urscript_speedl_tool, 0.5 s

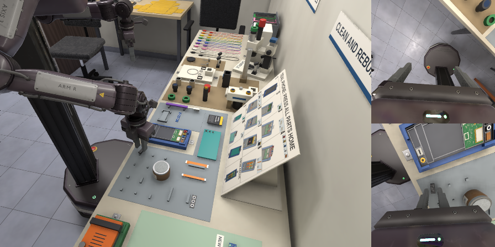R -153 615 542, 0 100 0, 88 0 -48, 22. L -265 488 1050, 0 100 0, 31 0 -95, 110. Base. Camera 652, 1 68 74, 100 -2 0

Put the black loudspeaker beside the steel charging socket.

speedl(in_tool([0.002, -0.002, 0.002, 0.00, 0.00, 0.00]), a=5) # right
rq_move(204) # right
speedl(in_tool([0.000, 0.000, 0.000, 0.00, 0.00, 0.00]), a=5) # left
rq_move(0) # left
set_base([0.000, 0.000, 0.000])
